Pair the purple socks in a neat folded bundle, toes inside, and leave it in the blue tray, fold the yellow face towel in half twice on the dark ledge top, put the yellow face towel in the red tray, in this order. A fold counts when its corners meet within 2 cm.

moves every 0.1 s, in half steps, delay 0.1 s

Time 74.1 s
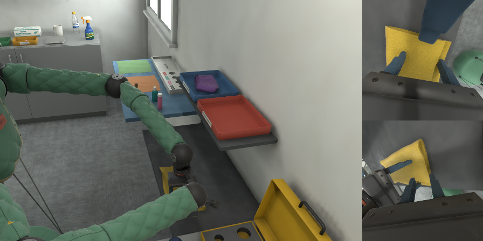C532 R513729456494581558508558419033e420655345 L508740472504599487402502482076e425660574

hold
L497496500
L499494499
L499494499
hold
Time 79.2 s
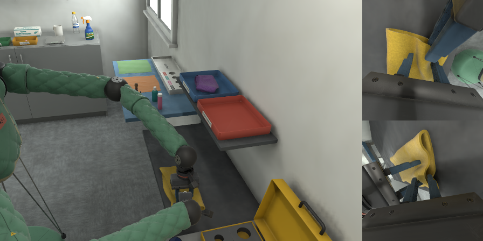C532 R509737465494564576505577436024e418666345 L510743472501599486402498482043e425662571

hold
hold
R501498501501500501500e507524513
R504500504503500500500e507534515
R504502510506500500500
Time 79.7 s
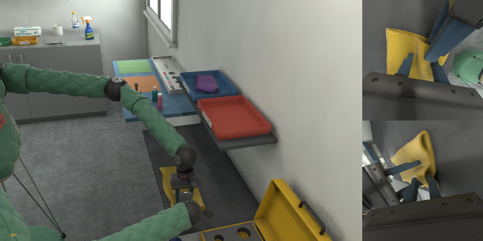C532 R510737465494563577505578437024e418667345 L510743472501599486402498482044e425662571

R503502511506500500500
R500502514506500500500e509534517
R497500514506500500500e509534517
R496500510e506528514
Re507516513
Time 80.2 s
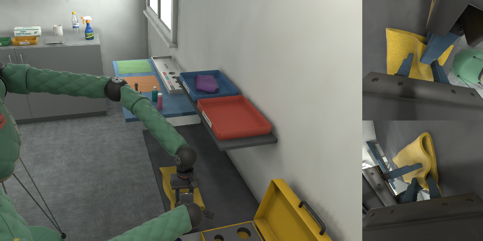C532 R510739468494559580505581441024e418673346 L510743472501599486402498482044e425662571

hold
hold
L494500500500500500512
L487502499503500500524
L483502497
L483500497500502500514
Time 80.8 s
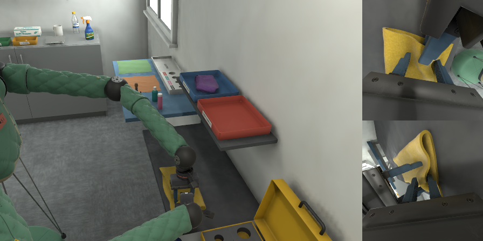C532 R510739468494559580505581441024e418674346 L510743472501599487402498482056e425662571

L482502499
L483500500
L487500499
hold
hold
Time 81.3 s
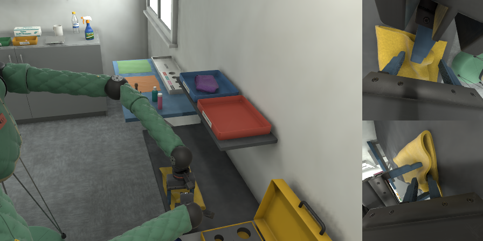C532 R510739468494559580505581441024e418674346 L506743471502599487401499483080e424662573

hold
R499498501500500500490
R499498501500500500490
R497496500500500500492
R497496500500500500493
R499496501500500500495
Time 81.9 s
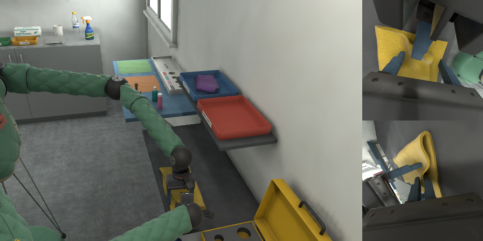C532 R511739468494559581505581441010e418674346 L506743471502599487401499483080e424662573

hold
hold
hold
L494478506496500501500
L490456516492498500490e496496521
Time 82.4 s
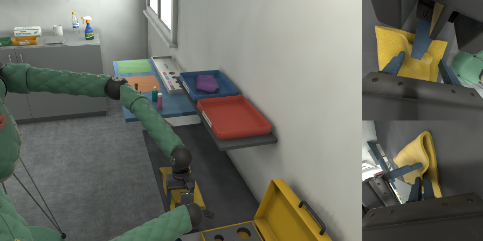C532 R511739468493559581504581441008e418674346 L506743471501599487401499483080e424662573

L485442538487498499488e492488551
R497492503499500499500 L475440557484500496476e487490577
R499478507493498499500 L471446570484500496500e481500585
R504460513490496499500 L473452568484500499494e477504581
R510444515487494499500 L478462554487500499500
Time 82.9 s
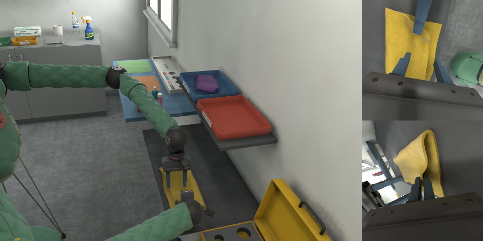C532 R511736469493561579505579439008e418673347 L501729484504597476402500482050e421657593

R507446510484494499500 L482474538492500500500
R496460499486494497500 L489486517497500500500
R483480489489494497500
R471506481 L497496500
R467526479497498500500
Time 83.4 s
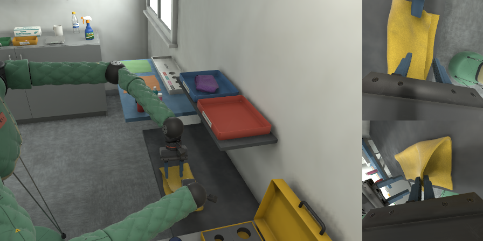C532 R511727469490569571510572431008e421666348 L499725490505596471402499482050e417656604

R470536479
R477534483500498500500e496516499
R483530486e503510503
R487526487e501516504
R491512494e506512508
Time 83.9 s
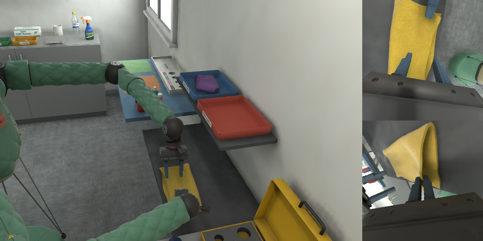C532 R505736464489570571511572431008e417668344 L499725490504596471402499482050e417656605

R496502499e509510511
hold
hold
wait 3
L497498503
hold
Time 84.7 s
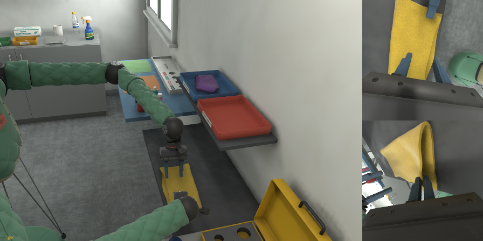C532 R504738463489570571511572431008e416668343 L499725490504596471402499482050e417656605

hold
hold
R499494501 L494498494503498491500
R499490501 L491502489507498484497
R500488503 L487504482511496477500e510480479
R500488503 L487506479514494472500e511472474
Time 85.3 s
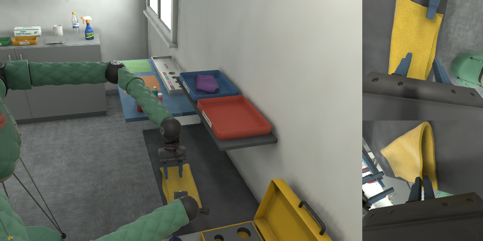C532 R504738463489570571511572431008e416668343 L499726490508596472402503481050e417655605

R500488503 L487506476517494469496
R501486504 L486508478517494469496
R501488504 L488508478515496467500
R501486504 L487508476515496467500
R500488503 L486508478517494469500e516490449
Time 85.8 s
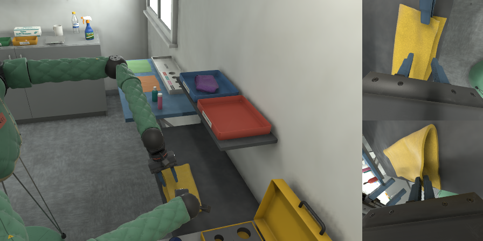C532 R505735464489570571511572431008e417667344 L496729483537592487408534479043e419646600

R500486503 L486508478517494469497e516492446
R500488503 L488510478514496472500e515500447
R501488504 L494514480511496477500
R500488506 L501526482
R501486504 L508534480
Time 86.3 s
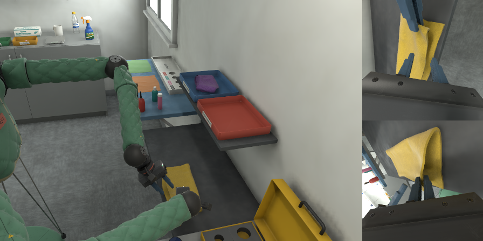C532 R506733464489570571511572431008e418667344 L493732477560580501421559481040e422643589

R500490503 L518526493
R500490503 L525512503
L523504508500500497500
R496492501 L514506505
R486498495 L506504503
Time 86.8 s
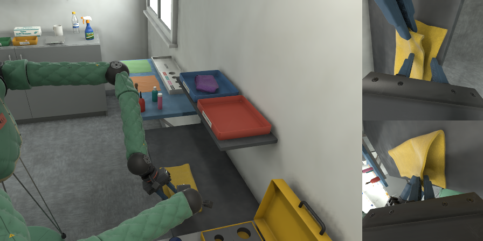C532 R507731465489570571511572431008e418667345 L499739475561579502422560482040e423648585

R476504488
R474516486
R480522489500498500500
R483526492
R487524493e503512506
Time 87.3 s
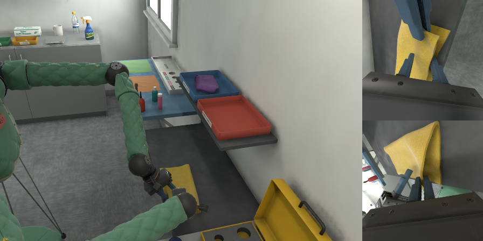C532 R502734462489570571511572431008e415668342 L499739475562579502423561482040e423649585

R490514496e509504508
Re510504510 Le503504486
hold
hold
hold
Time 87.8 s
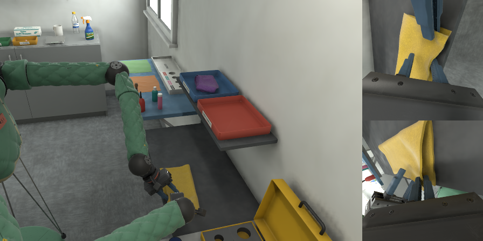C532 R501738461489570571511572431008e414668341 L500739475562579502423561482040e423648584

R497502500494500500500
R497508497490500499500
R496508496489500497500
R496504499490502499513
R496496504
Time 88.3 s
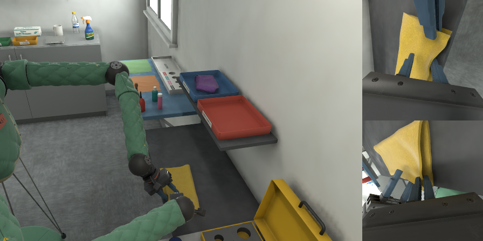C532 R500740461489573567512568427008e415667342 L500739475562579502423561482040e423648584

R496490510497500500514
hold
hold
hold
hold
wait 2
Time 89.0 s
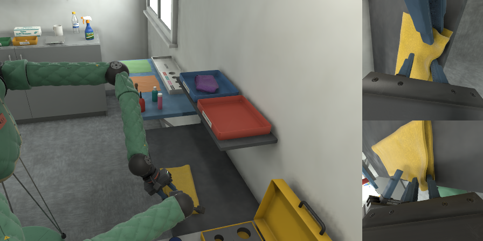C532 R500739462489575565511566426022e415666342 L500739475562579502423561482040e423648584

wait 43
R499494499 L496498501
R501482484491500497500 L486496500
R504468470482502496514 L473490499
R517456469473502496500 L463470500
R525456477469502495529 L460452506
R531464494473502496500 L473450516
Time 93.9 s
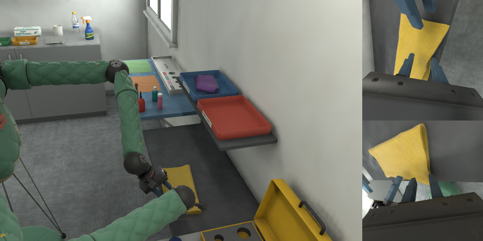C532 R503733456492584554512555417040e415662341 L494736475562579502423561482040e423647586

R528474505480502497500e539486538 L489458520
R517486508489500497500e530488529 L497474514
Re517496517
R499496499
hold
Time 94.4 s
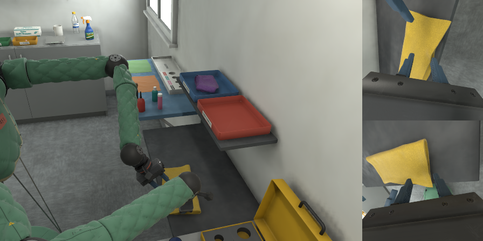C532 R508730456494590543512544411051e420657346 L492729478562579502423561482040e422642590

hold
hold
L497498503
L497498503
hold
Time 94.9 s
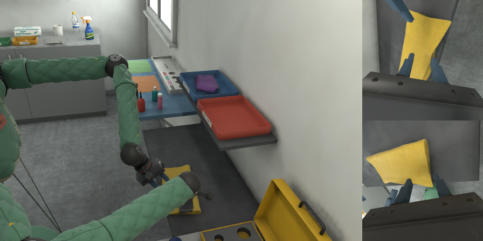C532 R508729456494590543512544411051e421657346 L492729478562579502423561482040e422642591

hold
R497498500496500501503 L502498513497492503497e501506496
R497500500492500500506 L505500524493484504494
R499502501489500497500 L509502537489478506500
R500506500486500497506 L510506544485474507496
R500506500483500497500 L512504548483470509500
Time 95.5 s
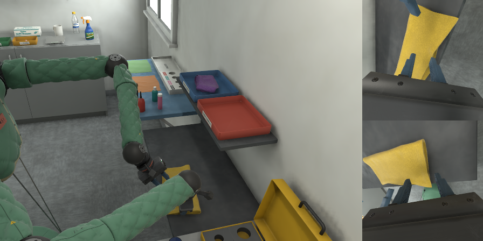C532 R508730456494592539512539409057e422657347 L493730482559581504423557472034e421643593

R500508500480498497505 L510506547483470509496
R499510499480498497500 L510506547485470507500
R499508499479500496506 L512504545485470507496e493528518
R499506499479500496500 L510506547485470507500e492528520
R500508500480498497505 L512504545485470507496e493530516
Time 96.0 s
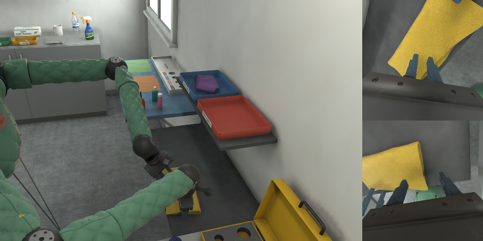C532 R508733455496597523514523404074e426655351 L497732494551586507431545444022e419650602

R501510499480498497500 L512506548483468509500e493530516
R500508500482500496504 L510506547485470507496e492530517
R499506499483500497500 L510504547485470507500
R499502499486500497500 L510502544486472509500
R497502500489500497500 L507502535487478507500
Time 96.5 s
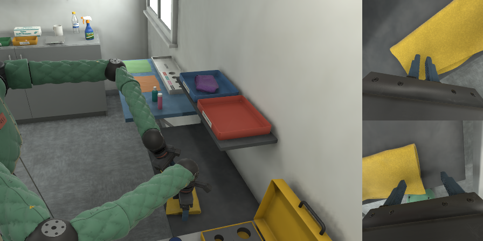C532 R509736455498600506515506401083e430653356 L501734506543590507447531421014e415655610

R497502500491498497500 L506502525490484504500
L502500516496490501500
L500496506500496500497
L497496500500500500497
L497496500500500500497
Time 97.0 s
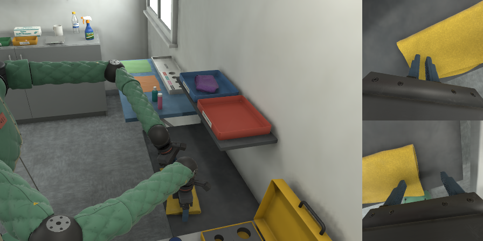C532 R509737454500600500516500401083e431653358 L502735512538592506457524413014e414658613

hold
hold
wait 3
L499496499
hold
hold
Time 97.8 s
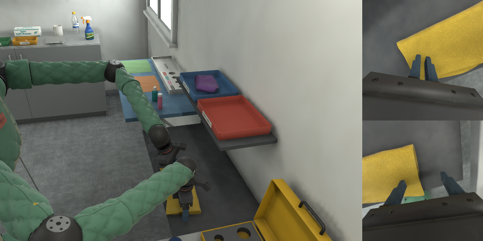C532 R509737454500600500516500401083e431653358 L503735512538592506457524413011e414658613

hold
R494510500 L491512497499500499500
R491524497 L486526495
R493530496 L489530497
R496522499 L497522500e504516487
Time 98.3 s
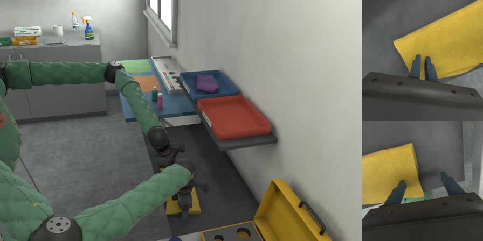C532 R508740454500600500516500401083e431654358 L501738511538592506457523413011e414660613

R496512501500510500500 L516514504500510500500
R494502506499522501500 L534502508500520500500
R492500509499530501503 L552498512500530500500
R490502513499534499503 L561500512499536499500
R489502514499538499500e512504517 L564498509499538499500e510514476
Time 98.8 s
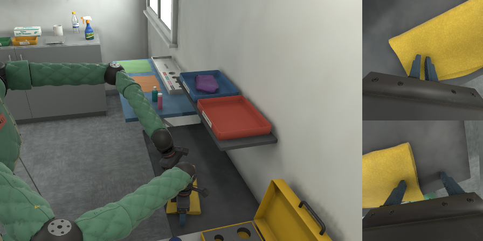C532 R508743455499600500503500400084e431656358 L508742512539592501446523419011e414661612

R485500519497540500500 L561498506501538499500e510510473
R480500520499538501500 L557498505501538499500e511514469
R476502521499538501500 L550498501499538499500e511520469
R472500523497538500500 L542498497499536499500e511522466
R466500526497538500500 L537498494500536497500
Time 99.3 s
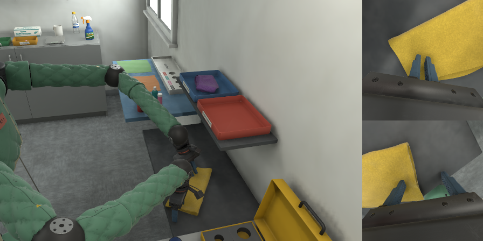C532 R504743459500600501469500405085e432656359 L524742513537592487422523442011e415662608

R461502529499538501500 L530498490500538497500
R458502529500538500500 L524498487500538500500
R458502529501536499500 L518498484500536500500
R462504527504532496500 L515498484500532500500
R471508524513526490500e494512494 L510498487499526499500
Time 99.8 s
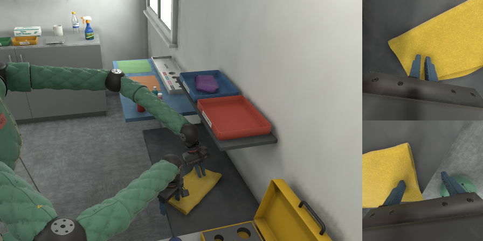C532 R496743465501600501441501419085e432658359 L531742511531592477408523468011e417667602

R476512521520522483497 L506498489499522499500
R479512519522520477500 L504498490500520497500
R482512521521518476500 L504498487501518499500
R485512521521516476496 L504498490500516500500
R485512524521516476496 L504498490500518500500
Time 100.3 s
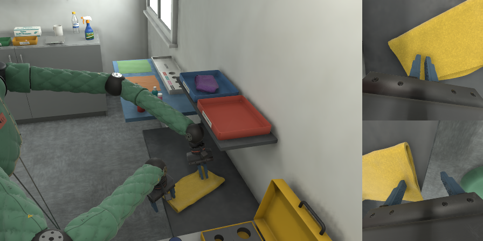C532 R490746471519597515426525437083e426661353 L534742507526592470403524491011e418669597

R486512523519518474500 L503498491500518500500
R486512526518518473497 L503498489500518500500
R489510526517518472500 L503498489500518500500e508510457
R492510526517518472496 L500498486500518500500
R492508526517518472500 L500498489499518499500
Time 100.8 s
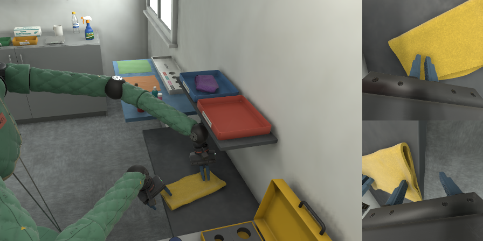C532 R488748477545585526427552456076e422668348 L536742504520592466403524507011e419671592

R492508526514518472495e502544513 L500498489499518499500
R493506527514516472500e503546517 L498498490500518500500
R496506527512516470494e506552525 L497498486500518500500
R496504524511518469500 L497498486500518500500
R496504524510518470496 L498498487500516500500
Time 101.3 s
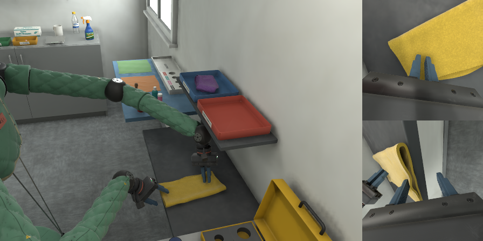C532 R487749483570565528439576476065e420679350 L536742501514592463406524523011e421672587

R496502521508514474500 L498498490500514500500
R496500516505512480478 L496498490500512500500
R493494510504506487500 L487496493
R486496503501502499475 L480498495
R486490497 L477498497
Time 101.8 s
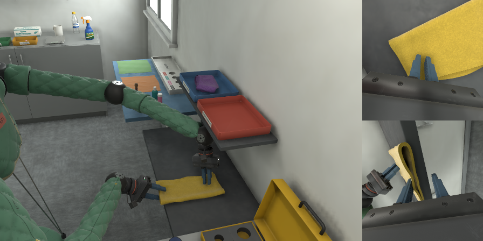C532 R487748488586546522455589488043e421689356 L536742498509592462409523534011e421673582

R484488496499500504478 L479498496
R483488495 L477496495
R486496497497500506493 L480498495
R490494499499500504493 L487498499
R494496500 L490498499
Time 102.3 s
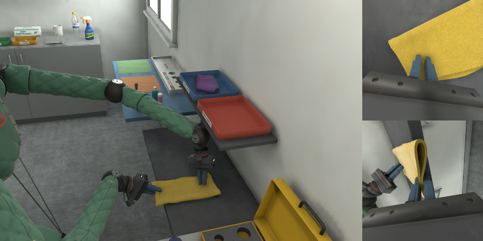C532 R484744487586546522455589488008e420688354 L531742497510592462409524534011e420674587

hold
R496498501
hold
hold
R506496497496494507500 L501498507501494499500e504500482
